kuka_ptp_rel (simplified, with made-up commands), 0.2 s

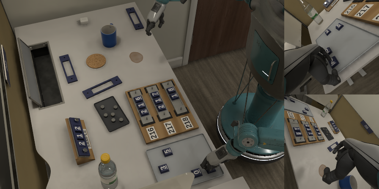R joints 89 54 -51 102 77 -80 11, 597 -259 193, 0 0 -100, 87 50 0, 35, tips 15 12 111, 15 82 112, 6 44 74. L joints 79 68 -71 101 62 -61 37, 574 374 22, -14 0 -99, -99 0 14, 22, tips 17 -21 107, 17 -72 108, 7 -43 74. Torso joints 154. Base. Camera 1040 835 1228, -20 -58 -79, -94 33 0

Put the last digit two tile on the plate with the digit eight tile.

R: PTP_REL {A1 0.16, A2 0.01, A3 0.06, A4 0.08, A5 0.06, A6 -0.15, A7 0.08}
L: PTP_REL {A1 2.31, A2 -0.08, A3 -3.14, A4 -0.58, A5 1.84, A6 -0.28, A7 -0.19}
L: GRIP(21.8)
SET_torso({t1 -0.9})
